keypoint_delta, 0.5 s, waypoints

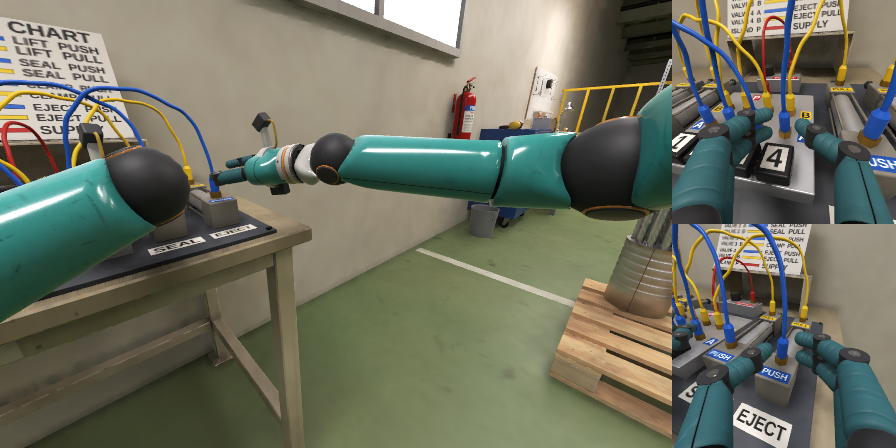R -204 81 502, -87 16 47, 46 -13 88, 24, tips 0 -21 145, 12 20 146, -12 20 146. L -363 105 376, -80 22 56, 59 11 80, 24, tips 0 21 146, 12 -20 147, -12 -20 147. Base. Head -25 20. Camera 192, 0 34 94, 100 0 0

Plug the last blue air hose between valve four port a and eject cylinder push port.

R549424481498514489497507498t500500500i500500500m500500500 L523424451516504511515499525t500501500i500500500m500500500 B500500500 E500496
